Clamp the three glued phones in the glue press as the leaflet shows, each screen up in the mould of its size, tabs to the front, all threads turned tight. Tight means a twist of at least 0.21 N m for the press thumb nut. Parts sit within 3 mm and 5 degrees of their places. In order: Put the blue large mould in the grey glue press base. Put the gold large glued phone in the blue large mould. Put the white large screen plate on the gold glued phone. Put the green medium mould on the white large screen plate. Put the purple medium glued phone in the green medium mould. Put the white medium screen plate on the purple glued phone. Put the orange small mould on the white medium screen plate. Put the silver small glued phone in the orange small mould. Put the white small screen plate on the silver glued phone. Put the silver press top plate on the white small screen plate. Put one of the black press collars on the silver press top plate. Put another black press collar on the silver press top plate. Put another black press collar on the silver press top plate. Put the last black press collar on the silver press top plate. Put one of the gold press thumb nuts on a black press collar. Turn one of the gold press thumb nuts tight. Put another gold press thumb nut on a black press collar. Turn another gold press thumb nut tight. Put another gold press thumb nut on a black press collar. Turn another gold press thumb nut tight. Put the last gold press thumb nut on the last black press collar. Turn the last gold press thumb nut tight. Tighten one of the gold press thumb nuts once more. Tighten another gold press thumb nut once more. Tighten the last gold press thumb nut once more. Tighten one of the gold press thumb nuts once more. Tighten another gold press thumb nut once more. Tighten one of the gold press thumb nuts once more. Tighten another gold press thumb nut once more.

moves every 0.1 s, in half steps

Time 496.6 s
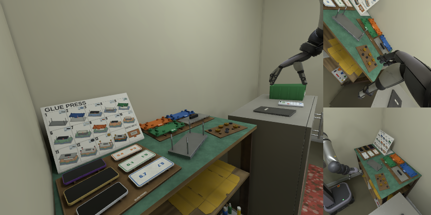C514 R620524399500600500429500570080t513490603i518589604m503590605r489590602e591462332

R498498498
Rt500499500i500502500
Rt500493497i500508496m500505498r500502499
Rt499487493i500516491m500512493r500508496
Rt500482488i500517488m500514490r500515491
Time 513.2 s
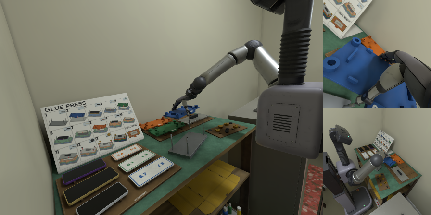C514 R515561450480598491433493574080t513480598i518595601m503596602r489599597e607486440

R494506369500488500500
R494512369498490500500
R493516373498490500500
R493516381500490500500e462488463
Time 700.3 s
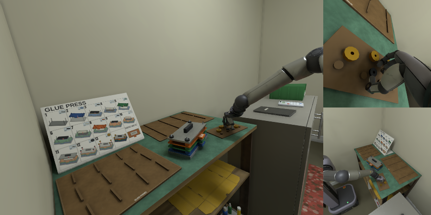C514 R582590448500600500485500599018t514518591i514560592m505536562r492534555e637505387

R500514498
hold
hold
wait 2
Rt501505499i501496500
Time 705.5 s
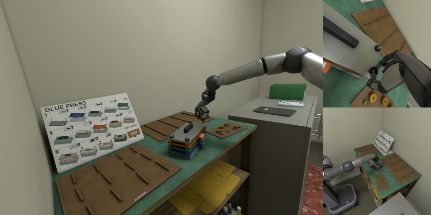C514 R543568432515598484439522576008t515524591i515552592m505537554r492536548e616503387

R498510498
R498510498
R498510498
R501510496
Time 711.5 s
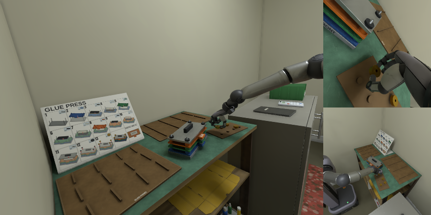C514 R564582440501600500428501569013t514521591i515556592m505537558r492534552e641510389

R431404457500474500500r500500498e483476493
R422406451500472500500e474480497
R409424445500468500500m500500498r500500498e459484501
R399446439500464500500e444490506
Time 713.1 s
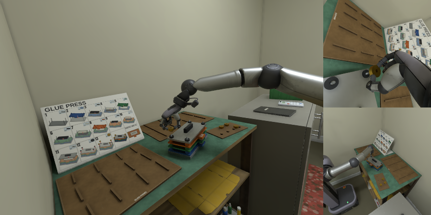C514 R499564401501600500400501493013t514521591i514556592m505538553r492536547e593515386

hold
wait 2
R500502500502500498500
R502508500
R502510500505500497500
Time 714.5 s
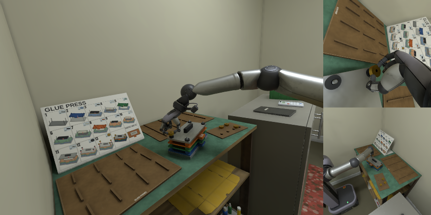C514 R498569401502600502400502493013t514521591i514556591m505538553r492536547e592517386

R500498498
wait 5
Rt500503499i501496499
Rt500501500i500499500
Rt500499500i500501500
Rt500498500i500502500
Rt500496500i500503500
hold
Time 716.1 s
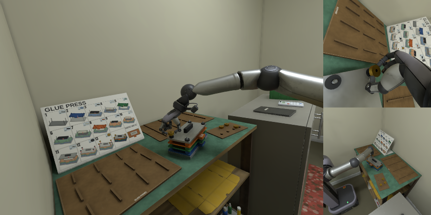C514 R498569401502600502400502493018t514518591i514560592m505537557r492534551e592517386

R502498500m500500505r500499504
R510500514500500502500m500499504r500500503
R514500525497500504500m500499503
R496500522
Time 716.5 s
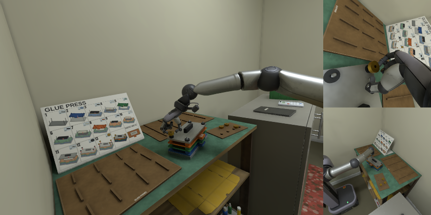C514 R500569404501600501400501493018t514518591i514561592m505536562r492534555e593517387

R473500505
R469500468
R487500441
R518498446
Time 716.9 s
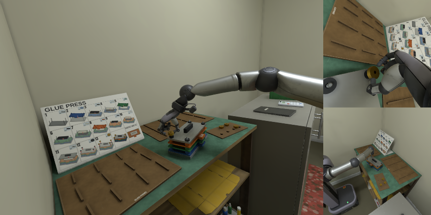C514 R497570400501600501400501493019t511516592i514560592m505536562r492534555e590518386

R534500468t504502499
R529498518500500500500
R513498553
R483500548
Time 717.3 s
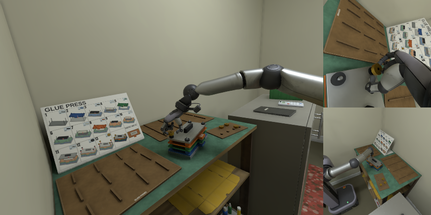C514 R500569402500600500400500493019t514518591i514563592m505536562r492534555e595516387

R465502524i499497499
R470500474
R489496441
R518496446e529476507
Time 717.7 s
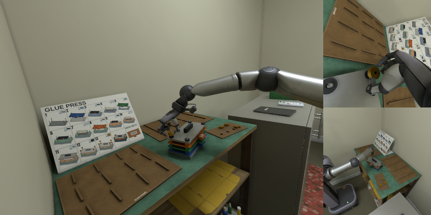C514 R497570400500600500400501493020t512516591i514560592m505536562r492534555e591517386

R534498470
R529498520
R513500553
R483500548
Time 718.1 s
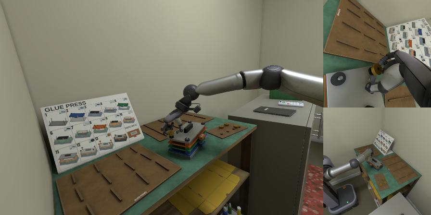C514 R500570402500600500400500492019t514518591i513563592m505536562r492534555e595517388

R465500524
R470498474
R488498443
R518498444
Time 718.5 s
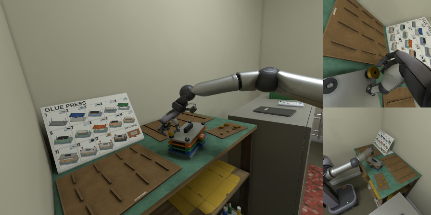C514 R497570400500600500400500493020t512516591i514561592m505536562r492534555e591518386

R534500470
R529500520
R513498553
R483498548
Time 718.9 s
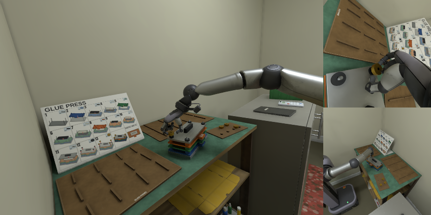C514 R500570401500600500400500492019t514518591i514563592m505536562r492534555e595516387

R465500524i500497499
R470500474
R488498443
R518498446e529476507
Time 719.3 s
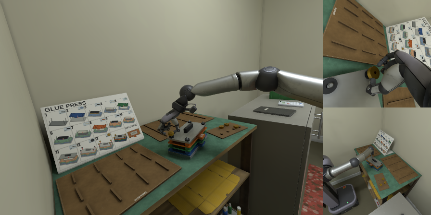C514 R497570400501600500400501493020t512516591i514561591m505536562r492534555e591517386

R534500470
R529498518
R513498553
R483500550
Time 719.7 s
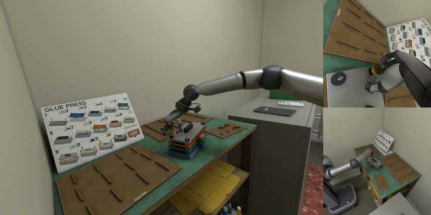C514 R500570402500600500400500492019t514518591i514563592m505536562r492534555e595516388

R465500524
R470500474
R489498441
R518498444
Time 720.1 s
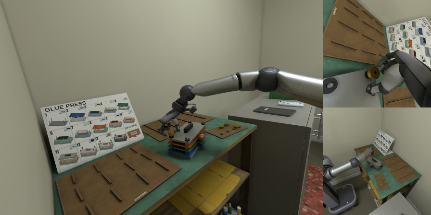C514 R497570400500600500400500493020t512516591i514561591m505536562r492534555e591518386

R534500470
R529498520
R513498553
R483500548
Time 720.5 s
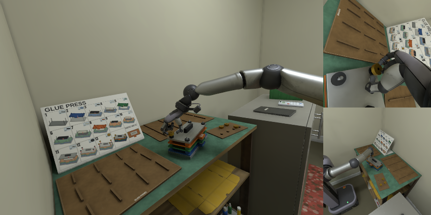C514 R500570402500600500400500493019t514518591i514563592m505536562r492534555e595516387

R465502524
R470500476
R488498443e501486496
R518496446
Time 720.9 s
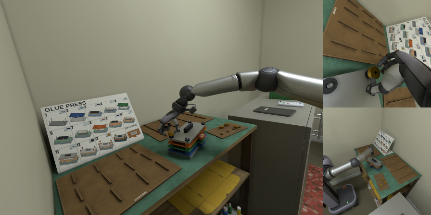C514 R497570402501600500400501493020t511516591i514561591m505536562r492534555e590517386

R534496468
R529498518
R513500553
R483500550
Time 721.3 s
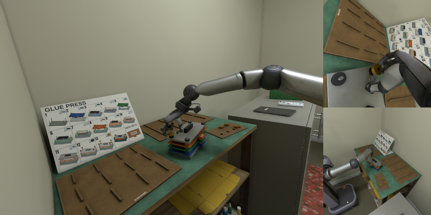C514 R500570401500600500400500492019t514518591i514563592m505536562r492534555e595516388

R465502526
R470500476
R489498441
R518498444t501500500
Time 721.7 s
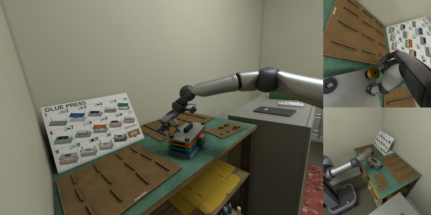C514 R497570400500600500400501493020t511516591i514561591m505536562r492534555e591518386

R534498468t503502499
R529498520t502502499
R513498553t500501500
R483500548
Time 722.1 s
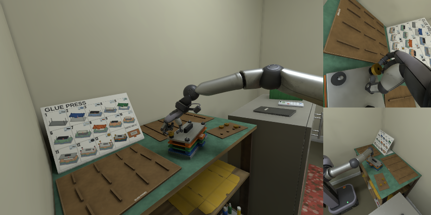C514 R500570402500600500400500493019t514518590i514563592m505536562r492534555e595516387

R465500524
R470500474
R488498443
R518498446e531474506
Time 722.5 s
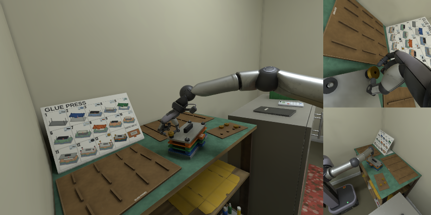C514 R497570400500600500400501493019t511516591i514561591m505536562r492534555e591517386

R532500469t504502499e542484514
R527498517t503502499
R513498549t501500499
R496500534
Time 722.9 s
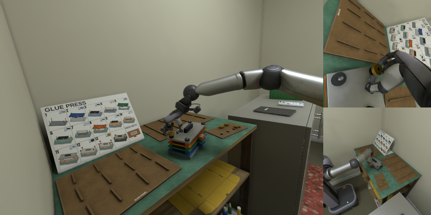C514 R500570401500600500400500492019t514518590i514563592m505536562r492534555e595516388

R487500504t499500500
R489498484
Ri500498500
R497498493i500499500
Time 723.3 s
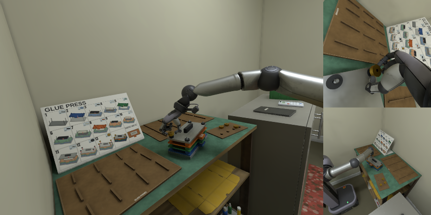C514 R499570401500600500400500493017t514518590i514560591m505536562r492534555e593517387

Ri500501500
Ri500501500
R500498500
R508500514
R511500527
